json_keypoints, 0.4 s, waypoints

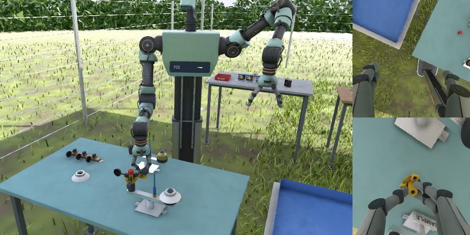R 455 -245 90, 0 0 -100, -19 98 0, 7, tips 0 -12 145, 12 12 146, -12 12 146. L 412 360 452, 0 0 -100, 0 -100 0, 126, tips 0 75 145, 12 -74 147, -12 -74 147. Base. Camera 1738 -53 885, -93 -1 -36, -2 100 2
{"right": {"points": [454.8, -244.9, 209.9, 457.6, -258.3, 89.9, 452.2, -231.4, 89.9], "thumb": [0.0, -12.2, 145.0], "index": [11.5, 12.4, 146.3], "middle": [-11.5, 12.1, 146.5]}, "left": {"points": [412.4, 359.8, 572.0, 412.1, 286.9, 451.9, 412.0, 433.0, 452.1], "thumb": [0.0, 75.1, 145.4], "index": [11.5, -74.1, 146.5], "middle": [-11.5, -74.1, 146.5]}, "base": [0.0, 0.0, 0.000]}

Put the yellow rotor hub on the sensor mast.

{"right": {"points": [454.6, -245.7, 209.8, 456.7, -255.4, 89.8, 452.8, -235.8, 89.8], "thumb": [0.0, 2.0, 138.8], "index": [11.5, 0.3, 141.3], "middle": [-11.5, 0.9, 142.3]}, "left": {"points": [412.1, 358.8, 572.5, 411.8, 285.9, 452.4, 411.8, 432.0, 452.5]}, "base": [12.8, -52.2, -0.036]}
